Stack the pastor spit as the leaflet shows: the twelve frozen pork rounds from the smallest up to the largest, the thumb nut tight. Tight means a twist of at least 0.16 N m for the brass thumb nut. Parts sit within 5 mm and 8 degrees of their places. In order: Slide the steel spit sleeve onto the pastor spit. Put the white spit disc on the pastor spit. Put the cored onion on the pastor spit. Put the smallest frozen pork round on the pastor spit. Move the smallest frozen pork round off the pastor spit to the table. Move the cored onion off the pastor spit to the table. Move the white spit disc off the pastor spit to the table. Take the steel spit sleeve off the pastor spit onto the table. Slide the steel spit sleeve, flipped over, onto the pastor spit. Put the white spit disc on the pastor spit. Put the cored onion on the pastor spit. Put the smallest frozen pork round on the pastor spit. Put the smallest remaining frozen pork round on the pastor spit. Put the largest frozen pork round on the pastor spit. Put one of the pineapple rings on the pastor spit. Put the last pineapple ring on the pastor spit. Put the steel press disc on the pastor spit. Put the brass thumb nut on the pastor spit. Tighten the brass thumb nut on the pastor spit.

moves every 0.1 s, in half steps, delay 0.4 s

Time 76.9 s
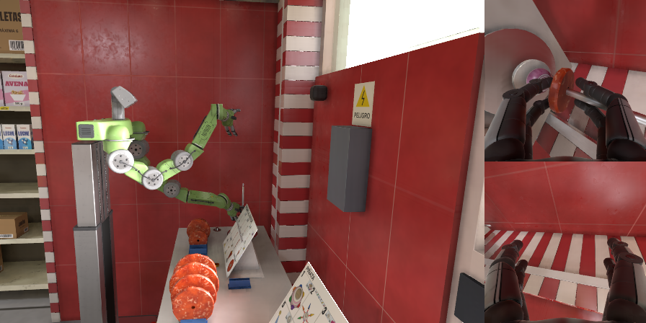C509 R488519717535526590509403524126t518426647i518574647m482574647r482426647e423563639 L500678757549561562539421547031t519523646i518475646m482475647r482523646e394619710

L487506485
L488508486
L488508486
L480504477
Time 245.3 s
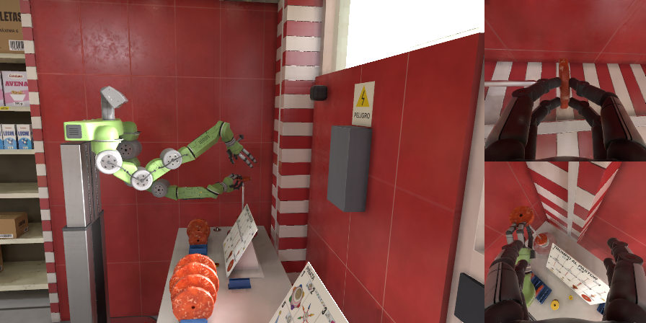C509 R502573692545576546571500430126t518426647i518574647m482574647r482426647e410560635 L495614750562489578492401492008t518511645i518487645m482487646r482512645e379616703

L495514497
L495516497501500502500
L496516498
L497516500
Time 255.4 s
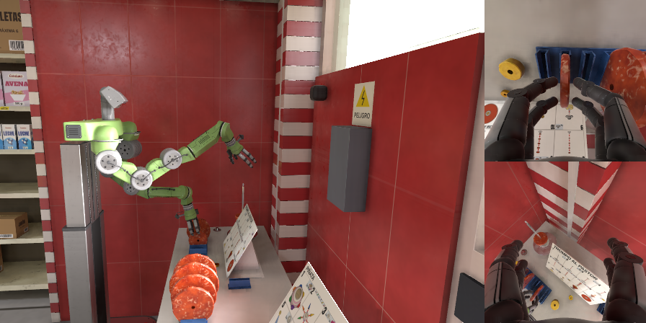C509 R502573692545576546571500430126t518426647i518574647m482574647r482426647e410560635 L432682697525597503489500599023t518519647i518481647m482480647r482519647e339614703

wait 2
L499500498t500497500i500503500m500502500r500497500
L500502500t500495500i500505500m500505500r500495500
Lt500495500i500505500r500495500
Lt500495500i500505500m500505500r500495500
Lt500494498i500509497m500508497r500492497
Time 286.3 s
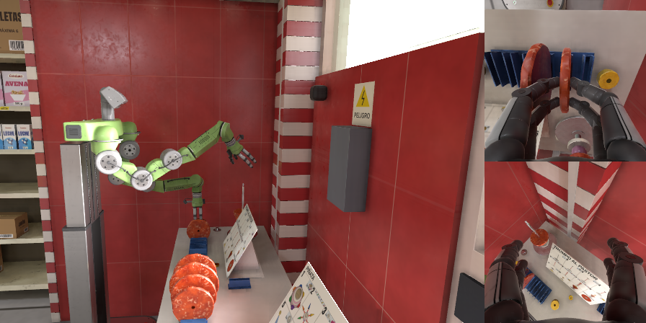C509 R502573692545577546571500430126t518426647i518574647m482574647r482426647e411561635 L430677736504600494488506599008t519511646i518487646m482487646r482512646e355611712

L502432509508500501500
L510428523520498499500
L517432535531498500500
L520434538537498500500
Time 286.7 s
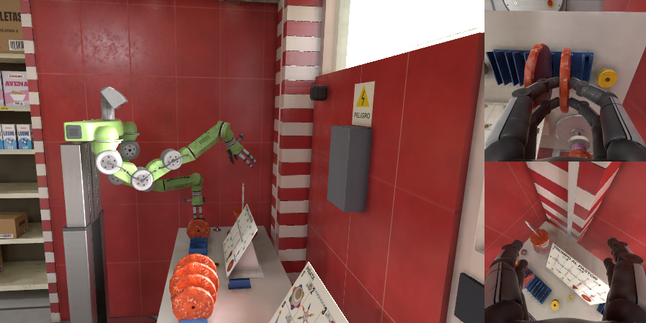C509 R502573693545577546571500430126t518426647i518574647m482574647r482426647e411561635 L430675736504600494488506599008t519511646i518487646m482487646r482511645e355611711

L521432537537500497500
L524430534539502496500
L526428533539502496500
L526430530537504494500
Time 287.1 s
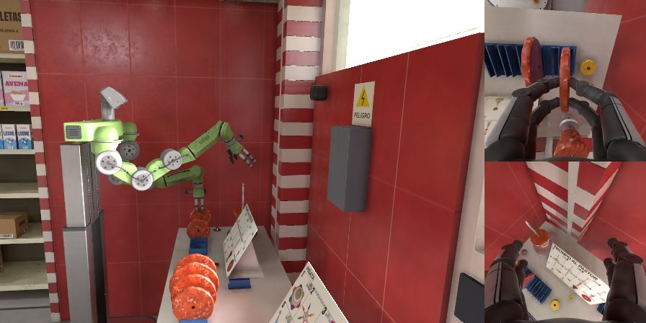C509 R502573692545577546571500430126t518426647i518574647m482574647r482426647e411561635 L432661741505600508488493599008t519511646i518487646m482487646r482511645e356607711

L528434526537506494500
L531436524537508494500
L535436520538510492500
L536442517538510492500
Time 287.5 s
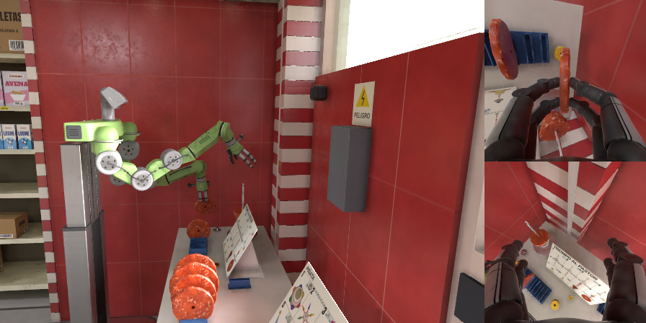C509 R502573692545577546571500430126t518426647i518574647m482574647r482426647e411561635 L439645751507592538488463592008t519511646i518487646m482487646r482511645e360606710

L537444513536510493500
L539446509536512493500
L541450505536514493500
L543454498536516493500
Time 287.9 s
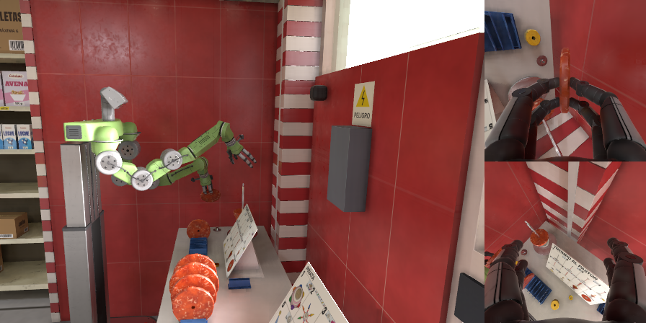C509 R502573692545577546571500430126t518426647i518574647m482574647r482426647e411561635 L446632757514579560491441580008t519511646i518487646m482487645r482511645e364606708

L544458493535518491500
L546464489535518491500
L548468485534518494500
L550474481534518494500
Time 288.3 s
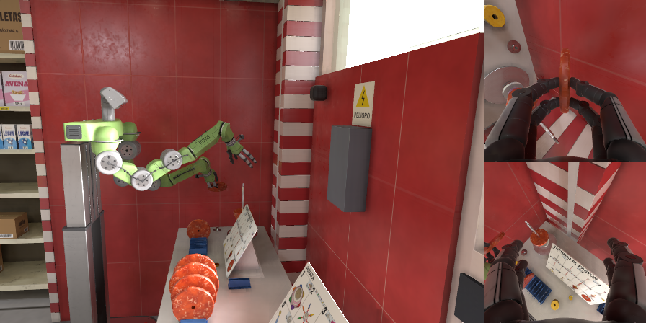C509 R502573692545577546571500430126t518426647i518574647m482574647r482426647e411561635 L455620760523561576494423563008t519511646i518487646m482487645r482511645e367607707

L551480477534520494500
L552488474534520494500
L552494471532522494500
L555502469533522495500
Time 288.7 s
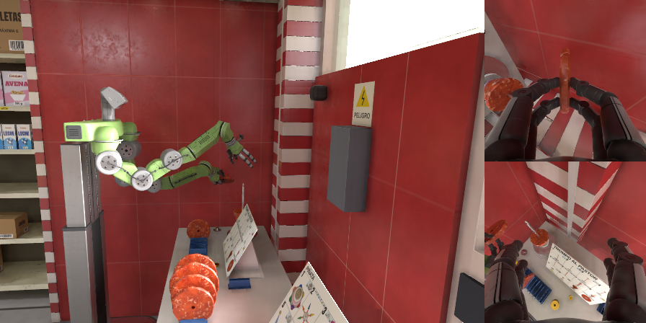C509 R502573692545577546571500430126t518426647i518574647m482574647r482426647e411561635 L466612758535540585498410543008t519511646i518487645m482488645r482512645e370610704

L556510467533522495500
L558518469530522495500
L553522473526520496500
L538518483520514499500
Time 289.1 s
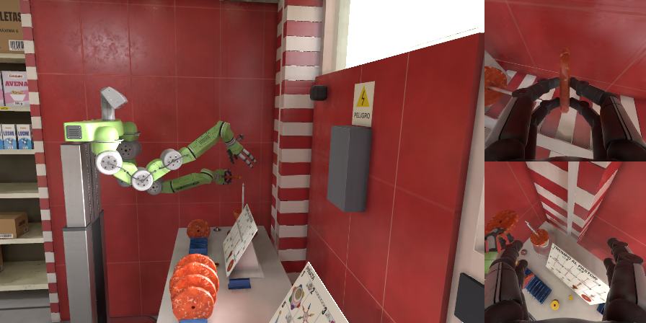C509 R502573692545577546571500430126t518426647i518574647m482574647r482426647e411561635 L479610753549518585499402521008t519511646i518487645m482488645r482512645e371612702

L522512492511508498500
L507506496504504499500
L499502498
hold
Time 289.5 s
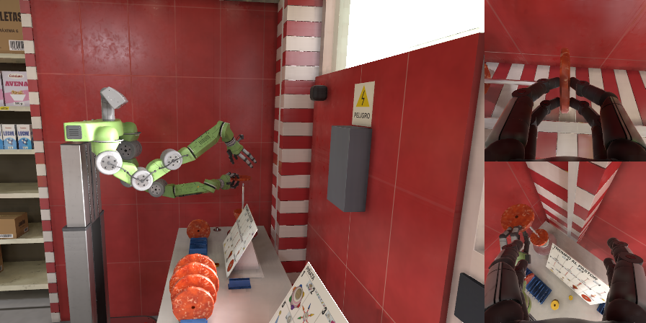C509 R502573692545577546571500430126t518426647i518574647m482574647r482426647e411561635 L490612748559502581499400503008t519511646i518487645m482488645r482512645e375615701

hold
L496500498
L496506498
L494510500
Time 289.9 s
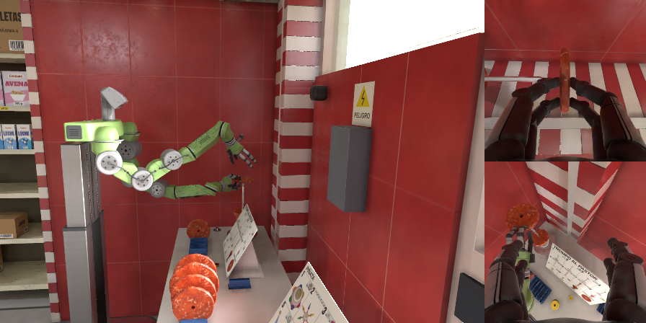C509 R502573692545576546571500430126t518426647i518574647m482574647r482426647e411561635 L493614747562498578499400498008t519511646i518487645m482488645r482512645e377616701

L494512500503500500500
L496514498
L496516498
L496514498
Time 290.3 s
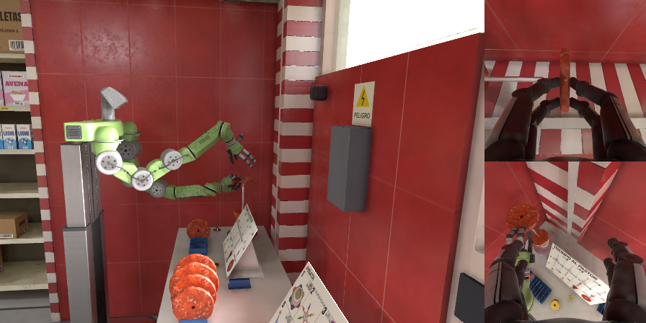C509 R502573692545577546571500430126t518426647i518574647m482574647r482426647e411561635 L493616747562498578499400498008t519511646i518487645m482488645r482512645e376616701

L497514497
L499510498
L497506500
hold
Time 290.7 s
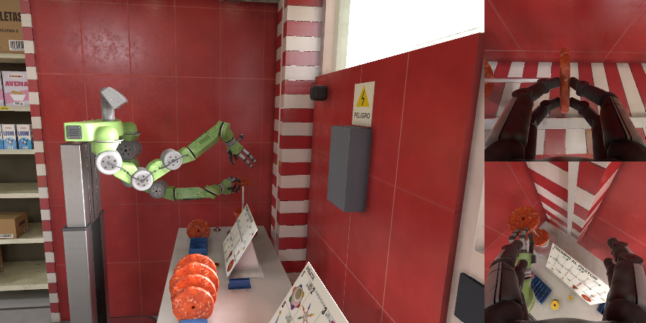C509 R502573692545577546571500430126t518426647i518574647m482574647r482426647e411561635 L493619747562497578499400497008t519511646i518487645m482488645r482512645e376618701

hold
L497496497
hold
L497498497
